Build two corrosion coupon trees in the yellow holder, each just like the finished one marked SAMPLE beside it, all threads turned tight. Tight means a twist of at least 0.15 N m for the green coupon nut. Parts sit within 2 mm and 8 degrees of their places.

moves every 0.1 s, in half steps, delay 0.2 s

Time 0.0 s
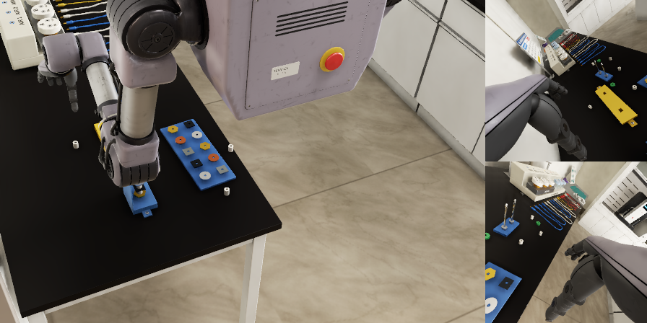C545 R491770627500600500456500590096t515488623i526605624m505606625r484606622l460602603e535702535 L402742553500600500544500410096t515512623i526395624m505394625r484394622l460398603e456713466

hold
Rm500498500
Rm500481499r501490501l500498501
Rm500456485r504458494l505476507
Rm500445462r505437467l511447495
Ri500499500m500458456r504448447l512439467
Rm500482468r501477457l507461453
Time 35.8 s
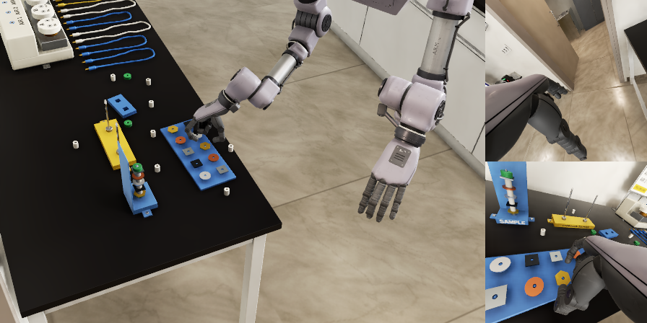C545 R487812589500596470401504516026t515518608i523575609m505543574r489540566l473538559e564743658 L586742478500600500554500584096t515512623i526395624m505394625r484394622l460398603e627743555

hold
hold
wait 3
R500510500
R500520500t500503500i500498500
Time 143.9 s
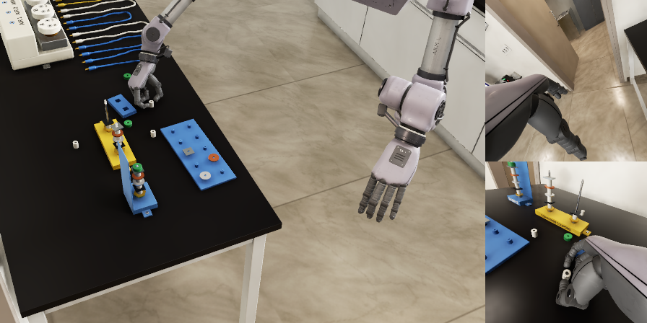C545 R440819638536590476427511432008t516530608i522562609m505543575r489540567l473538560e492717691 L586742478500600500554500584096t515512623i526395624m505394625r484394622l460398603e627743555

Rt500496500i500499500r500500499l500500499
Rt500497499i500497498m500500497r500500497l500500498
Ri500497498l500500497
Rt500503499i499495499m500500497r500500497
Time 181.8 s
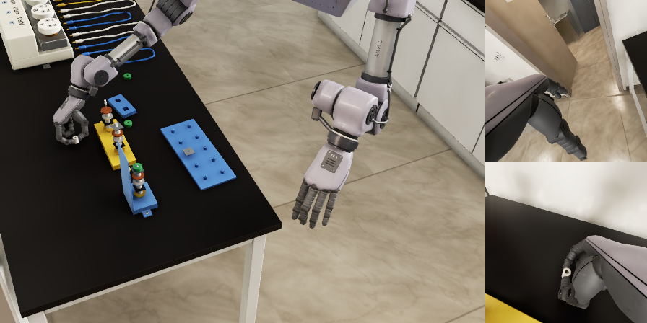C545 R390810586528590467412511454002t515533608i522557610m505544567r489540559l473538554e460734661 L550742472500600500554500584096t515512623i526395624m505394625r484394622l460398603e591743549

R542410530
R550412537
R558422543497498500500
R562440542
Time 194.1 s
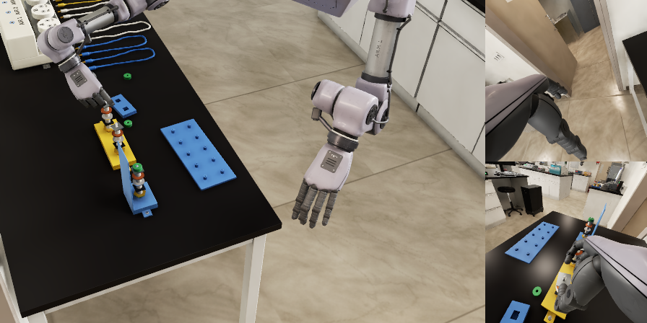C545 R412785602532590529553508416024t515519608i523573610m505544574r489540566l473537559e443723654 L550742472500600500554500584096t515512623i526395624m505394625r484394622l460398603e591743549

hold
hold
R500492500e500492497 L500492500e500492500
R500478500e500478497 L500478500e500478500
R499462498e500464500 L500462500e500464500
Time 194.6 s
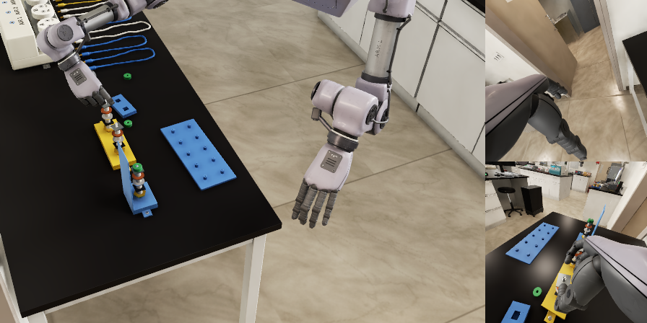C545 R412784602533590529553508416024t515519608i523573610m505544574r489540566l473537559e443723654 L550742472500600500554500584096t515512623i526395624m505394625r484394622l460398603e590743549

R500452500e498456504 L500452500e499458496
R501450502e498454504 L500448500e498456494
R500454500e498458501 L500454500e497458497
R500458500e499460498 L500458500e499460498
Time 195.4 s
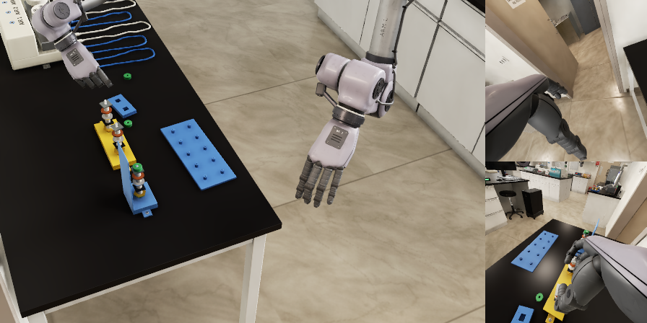C545 R412766602533590529553508416024t515519608i523573610m505544574r489540566l473537559e443704655 L550723472500600500554500584096t515512623i526395624m505394625r484394622l460398603e590725548

R500468500e502464493 L500470500e503462507
R502484499e504478492 L500484500e503476507
hold
hold
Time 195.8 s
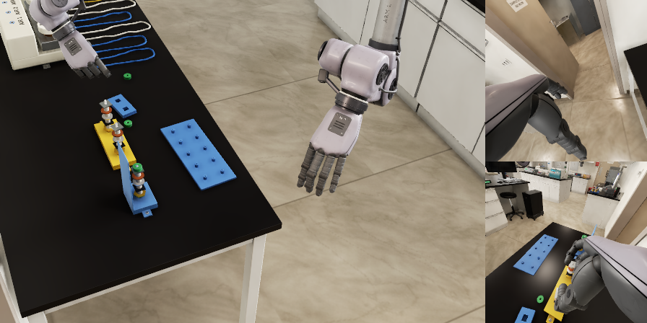C545 R412758602533590529553508416024t515519608i523573610m505544574r489540566l473537559e443697654 L550716472500600500554500584096t515512623i526395624m505394625r484394622l460398603e590717549

R498498501
hold
Rt500501500i500499499
R501482507498522504500t500502500i500498499
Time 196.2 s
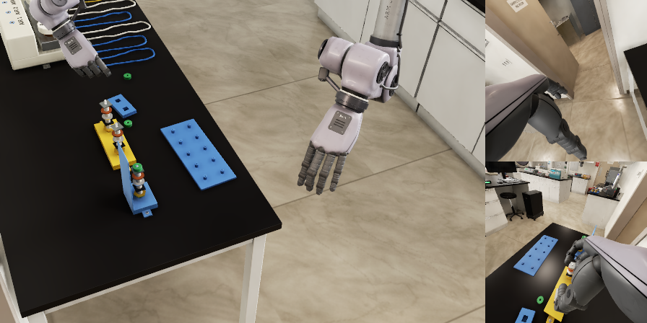C545 R412758602533590529553508416024t515519608i523573610m505544574r489540566l473537559e443697654 L550716472500600500554500584096t515512623i526395624m505394625r484394622l460398603e590717549

R503460513495552507500t500501500i500499500
R513474526495568509500t500501500i500499500
R524514527495572509500t501504499i500497499m500500498r500500498l500500499
R529544526495574509500i500496499m500500497r500500497l500500497
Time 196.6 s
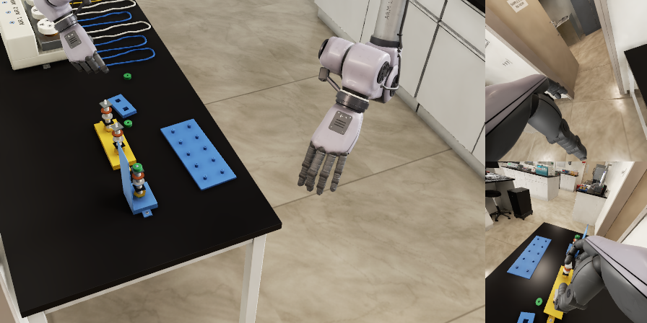C545 R412754603535592519531508405022t515520608i523572609m505544574r489540566l473537559e441685674 L550716472500600500554500584096t515512623i526395624m505394625r484394622l460398603e591717549

R523554525498574510500t500500501i500500501m500500501r500500501l500500501
R520552522498570510500m500500502r500500502
R518550516498564510500i500502501l500500502
R517550515500562510500
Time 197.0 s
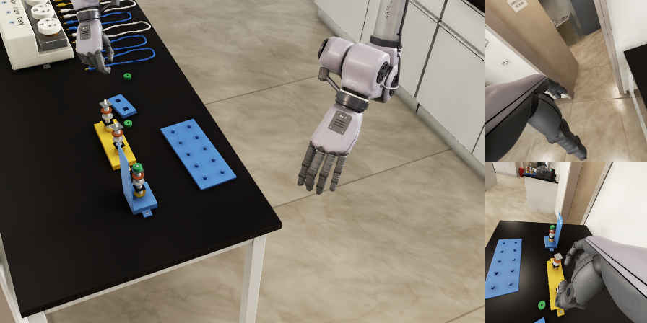C545 R417763608533595500477508403019t516523608i523570609m505544573r489540565l473537558e446674691 L550716472500600500554500584096t515512623i526395624m505394625r484394622l460398603e591717549

R517550512502562512500
R516552510503564510500
R514556512506568511500
R513558510508570509500
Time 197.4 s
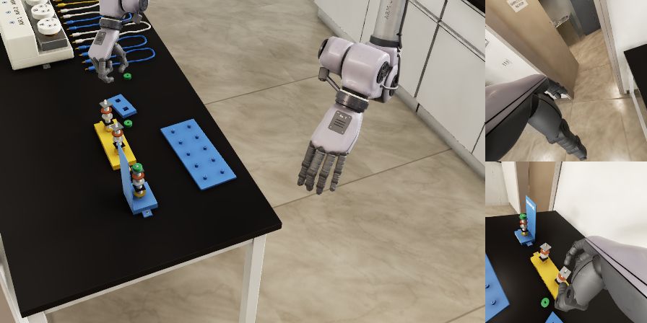C545 R420774611523597488435506424021t515521609i523571610m505544574r489540566l473537560e469691695 L550716472500600500554500584096t515512623i526395624m505394625r484394622l460398603e590717549

R515562509509574508500
R513562507512574508500
R512564506512574508500 L500500500
R511562504512574506500
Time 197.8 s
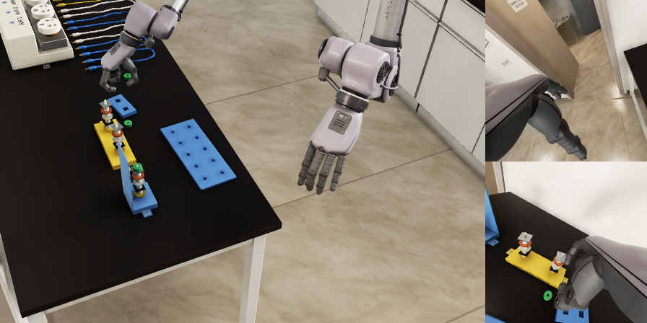C545 R422786613510598485405505468021t515521609i523571610m505544574r489540566l473537560e492708684 L550716472500600500554500584096t515512623i526395624m505394625r484394622l460398603e590717549

R508564504513574503500
R506562501513574500500
R506562501513574500500
R504560499512572498500
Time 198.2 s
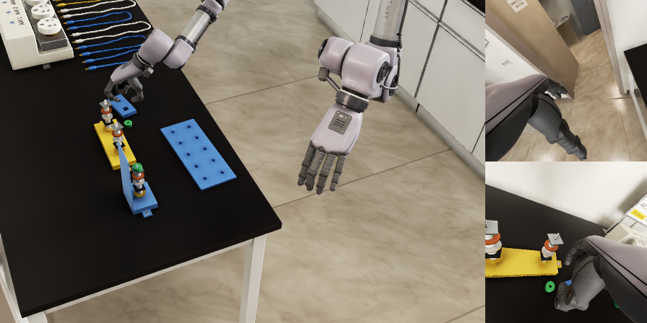C545 R424800615501600491403503522021t515521609i523571610m505544574r489540566l473537560e500718664 L550716472500600500554500584096t515512623i526395624m505394625r484394622l460398603e590717549

R503550497510558497500
R502538499509544498500
R502526499506524498500
R502520499
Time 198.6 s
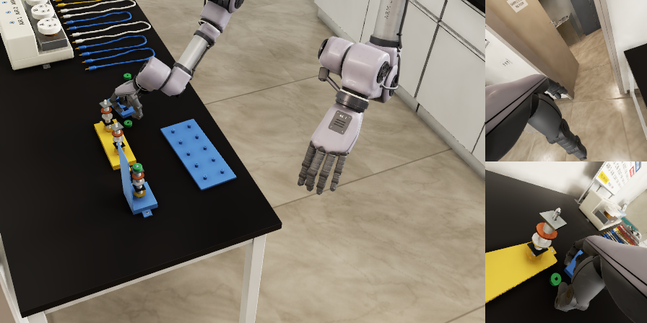C545 R424812615500600498424501564021t515521609i523571610m505544574r489540566l473537560e495721645 L550716472500600500554500584096t515512623i526395624m505394625r484394622l460398603e590717549

R500510500502502499500
hold
hold
hold
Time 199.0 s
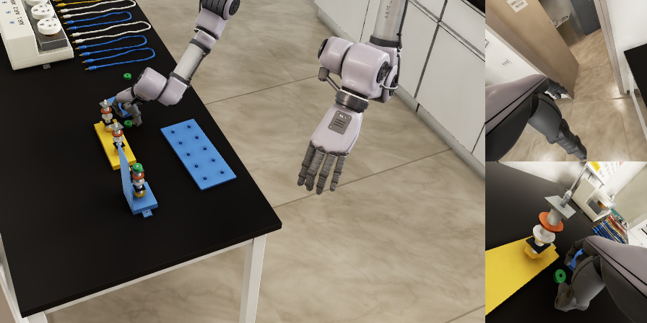C545 R425815615501600500429500570021t515521609i523571610m505544574r489540566l473537560e494722642 L550716472500600500554500584096t515512623i526395624m505394625r484394622l460398603e590717549

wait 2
R498512501
R498524501t500503500i500498500
R499524498t500506500i500494500
R500518500t500509500i499491500
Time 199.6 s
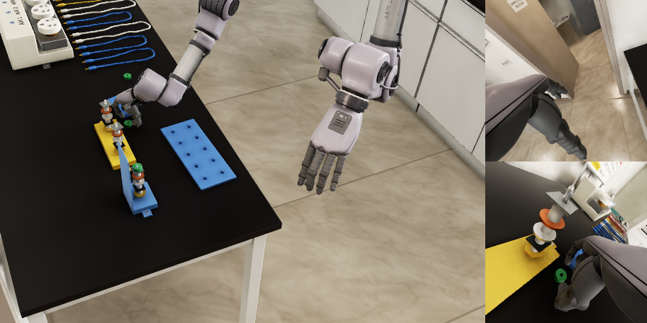C545 R425818615501600500429500570020t515522609i523571610m505544574r489540566l473537560e493722640 L550716472500600500554500584096t515512623i526395624m505394625r484394622l460398603e590717549

R500510500t500509500i500495500
Rt500507499i500494499
Rt500496499i500498499r500500499
Rt501497498i500495497m500500498r500500498l500500498
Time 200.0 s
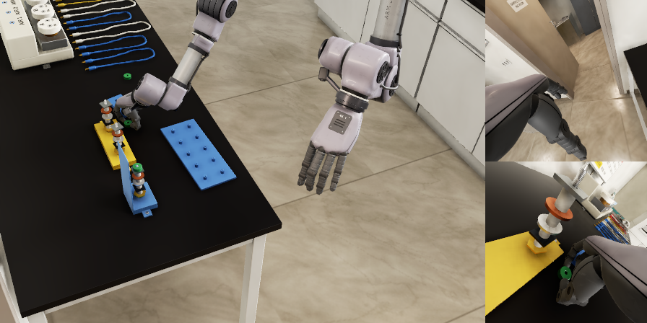C545 R424820615501600500429500570009t515530609i522565610m505544574r489540566l473537560e491721638 L550716472500600500554500584096t515512623i526395624m505394625r484394622l460398603e590717549

Rt501501497i499493496m500500497r500500497
Ri500495498m500500497r500500497l500500497
Rt501507498i500495499m500500497r500500497
Ri500494499m500500497r500500497l500500498
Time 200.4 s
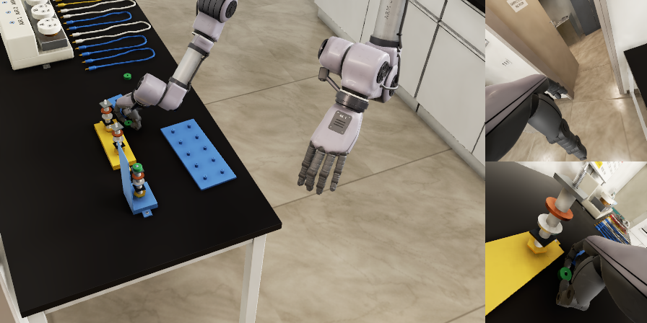C545 R425820615501600500429500570011t515527607i522562609m505544572r489540563l473537557e491721638 L550716472500600500554500584096t515512623i526395624m505394625r484394622l460398603e590717549

R500498500i500493498m500500497r500500497l500500498
R500488500t501506498m500500497r500500497l500500498
R500474500498494501500
R500450500498466501500i499493497m500500497r500501497l500501498
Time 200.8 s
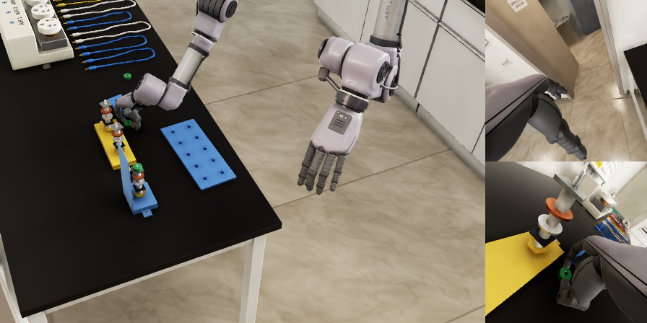C545 R425819615501600500429500570010t515528608i522561610m505544568r489541560l473537555e492722639 L550716472500600500554500584096t515512623i526395624m505394625r484394622l460398603e590717549

R500430500500436500500
R500420500500420500500t501506499m500500497l500501498
R499420496500418500500r500501499l500501498
R500420490500418500500
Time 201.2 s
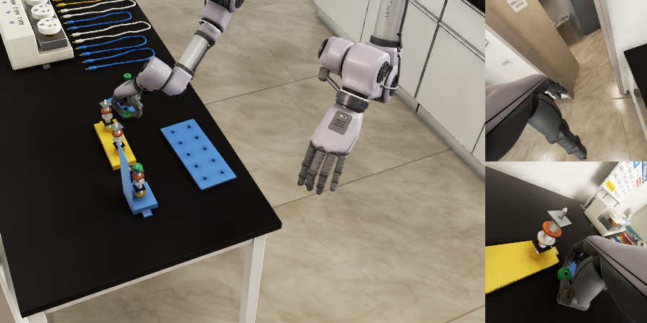C545 R425806615501600500407500536010t515528608i522561610m505544565r488541557l473538553e499720657 L550716472500600500554500584096t515512623i526395624m505394625r484394622l460398603e591717549

R498418488498416501500m500501499r500501499l500501499
R500420487498418501500
R500418484500418500500
R499420480499418498500
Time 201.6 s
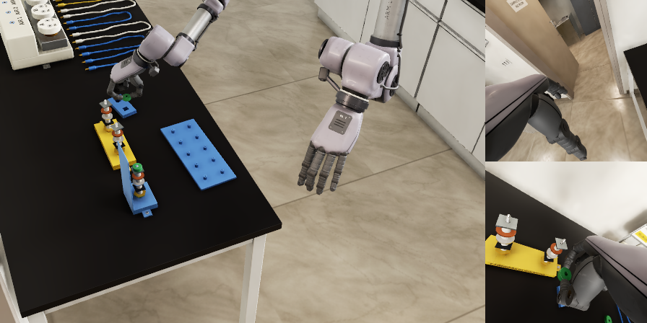C545 R425788612500600501403500475011t515527608i522561610m505545563r488543556l472539551e498712677 L550716472500600500554500584096t515512623i526395624m505394625r484394622l460398603e591717549

R498420478499416498500
R498420476499418498500
R500422472499418498500
R499424467499418498500
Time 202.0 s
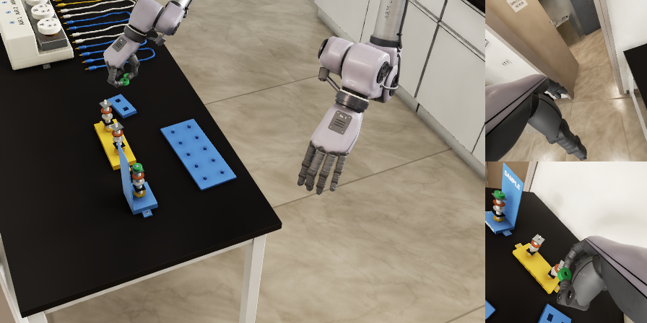C545 R425769607499600501441500419011t515527608i522561610m505545563r488543556l472540551e481699693 L550716472500600500554500584096t515512623i526395624m505394625r484394622l460398603e590717549

R498424463499418498500
R496428457500418497500
R497436451500418497500
R495448443500418497500
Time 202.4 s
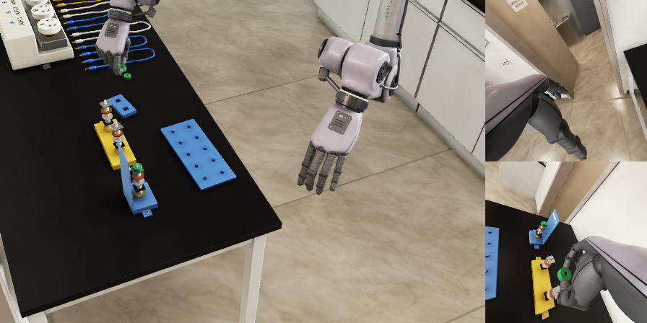C545 R425755600499600501491501400011t515527608i522561610m505545563r488543556l472540551e452676695 L550716472500600500554500584096t515512623i526395624m505394625r484394622l460398603e590717549

R497462433500418497500
R500496430499418498500
R500530433499416498500
R501556448500418497500
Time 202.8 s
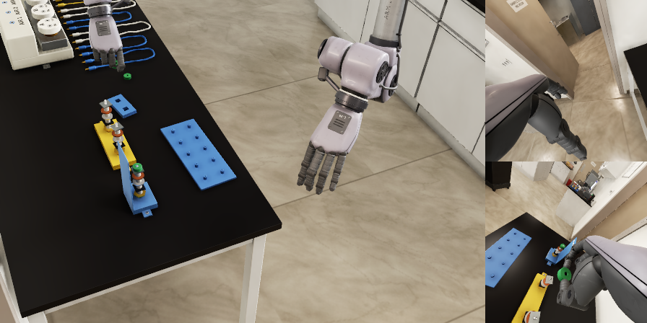C545 R424748587498600500551501414011t515527608i522561610m505545563r488543556l472540551e447689678 L550716472500600500554500584096t515512623i526395624m505394625r484394622l460398603e590717549

R501568460502418499500
R501578473503416500500
R502580480503418500500
R502582486503416500500
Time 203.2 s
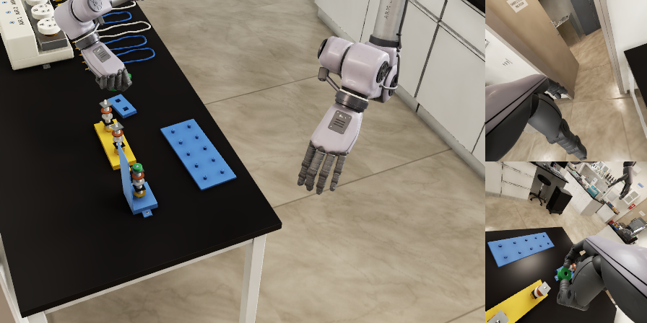C545 R424762579499600499591500459011t515527608i522561610m505545563r488543556l472540551e456708643 L550716472500600500553500584096t515512623i526395624m505394625r484394622l460398603e590717549

R501578492501420502500
R503564495501432502500
R503548497503450500500
R502534499504472502500
